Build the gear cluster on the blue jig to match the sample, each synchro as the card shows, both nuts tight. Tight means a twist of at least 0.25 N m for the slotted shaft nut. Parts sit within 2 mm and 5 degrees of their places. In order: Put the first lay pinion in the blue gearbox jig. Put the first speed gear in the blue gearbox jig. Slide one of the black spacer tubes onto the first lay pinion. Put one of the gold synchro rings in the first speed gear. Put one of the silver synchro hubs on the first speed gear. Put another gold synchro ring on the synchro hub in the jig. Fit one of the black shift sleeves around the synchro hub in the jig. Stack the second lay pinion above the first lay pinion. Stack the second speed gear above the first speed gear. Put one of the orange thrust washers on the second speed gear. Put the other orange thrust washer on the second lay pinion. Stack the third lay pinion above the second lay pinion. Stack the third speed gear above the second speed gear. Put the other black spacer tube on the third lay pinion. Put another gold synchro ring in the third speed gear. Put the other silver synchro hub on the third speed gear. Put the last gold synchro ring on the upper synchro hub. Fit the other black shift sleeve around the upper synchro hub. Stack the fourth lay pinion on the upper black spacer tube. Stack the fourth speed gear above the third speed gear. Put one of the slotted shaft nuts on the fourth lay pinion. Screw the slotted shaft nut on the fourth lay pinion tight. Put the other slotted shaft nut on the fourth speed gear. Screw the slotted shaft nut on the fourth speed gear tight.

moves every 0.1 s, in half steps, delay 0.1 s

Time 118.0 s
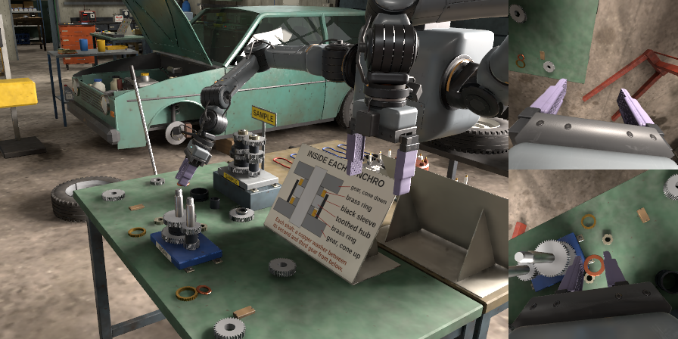C520 R442641608452586483466500594038e505552682 L550574435500600500555500417094e623497452

R503452403500466500500e460484459
R503470405500464500500
R504484411500466500500
R505496428500472500500
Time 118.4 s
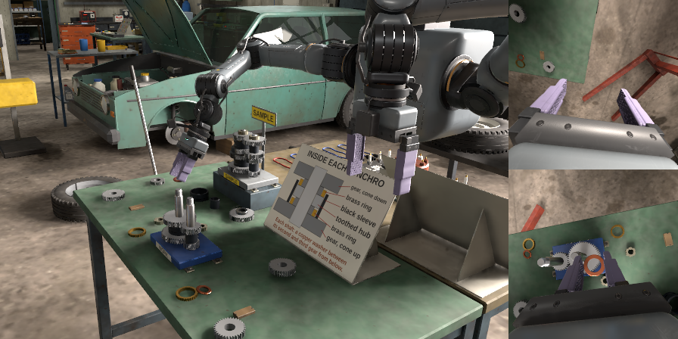C520 R443632587459587472443500582038e498549675 L550574435500600500555500417094e623497452

R503500450500478500500
R502504476500488500500
R502506493
R500506500
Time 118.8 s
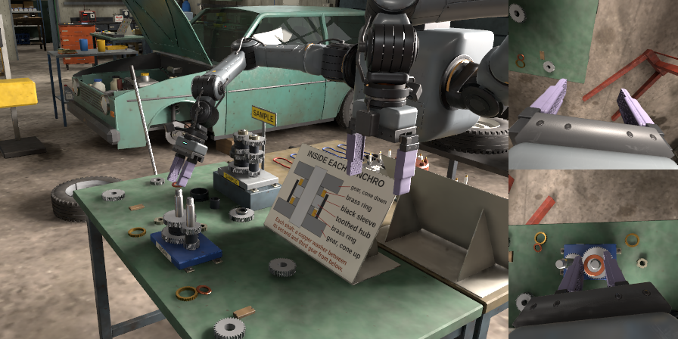C520 R444632578463587467432499574038e493549668 L550574435500600500555500417094e623497452

hold
hold
hold
R499510503
R499520503
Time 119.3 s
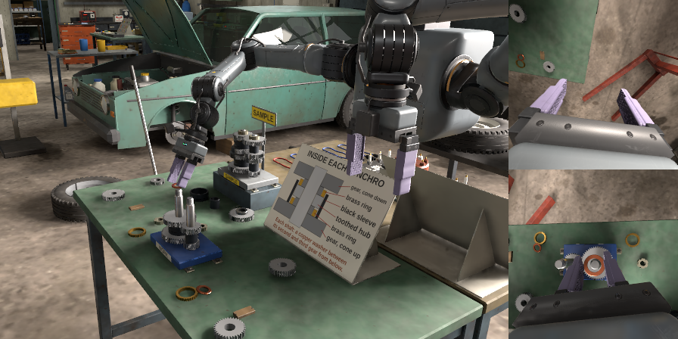C520 R444633578463587467432500574038e493549668 L550574435500600500555500417094e623497452

R500524500
R500524500
R500530500
R500536500498500501500
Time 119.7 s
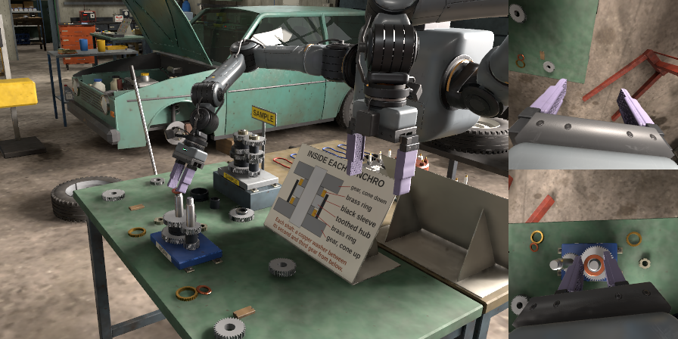C520 R443637578463587467432500574038e493551668 L550574435500600500555500417094e623497452

R500548500
R500556500
R500556500
R501550502e491510482
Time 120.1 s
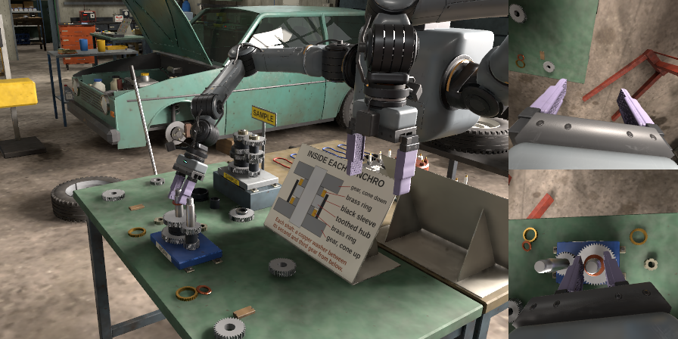C520 R443648578463586466432500574038e492554666 L550574435500600500555500417094e623497452

R501536502e493504488
R500522500e497508491
R500512500
hold
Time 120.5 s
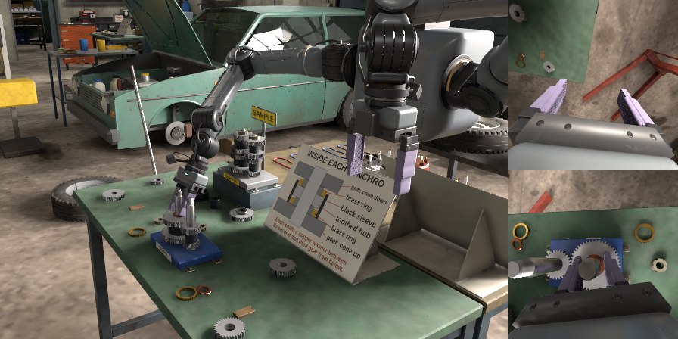C520 R443656578463586466432500574038e491556663 L550574435500600500555500417094e623497452

hold
R501500502500498500511
hold
hold
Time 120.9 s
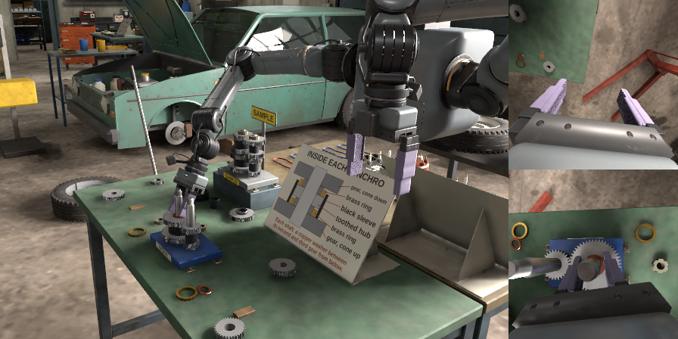C520 R443656578463586466432500573038e491557663 L550574435500600500555500417094e623497452

hold
hold
hold
R503498501
R512486508
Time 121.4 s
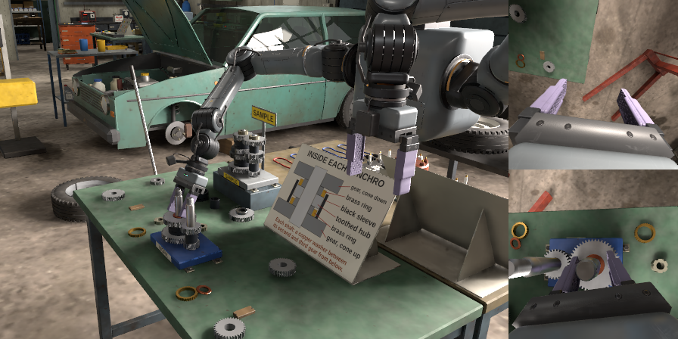C520 R443656578463586466432500573049e491557663 L550574435500600500555500417094e623497452

R522474520500502500507
R534464534
R544458539499504498500
R546454526499508498500
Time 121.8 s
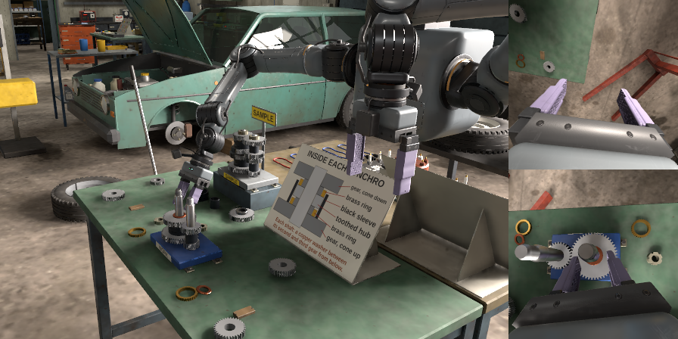C520 R448651583463586466433500574053e495555670 L550574435500600500555500417094e623497452

R541452502500508500500
R535450468500508500500
R528450438502510499500
R519454418502510499500
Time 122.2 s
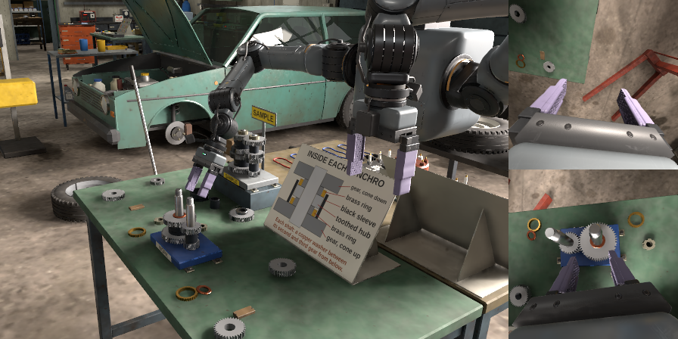C520 R458639582461586468438500578056e496552671 L550574435500600500555500417094e623497452

R513460408500508500500e443478408
R511474402500508500500
R508490401500508500500
R510510400500508500500
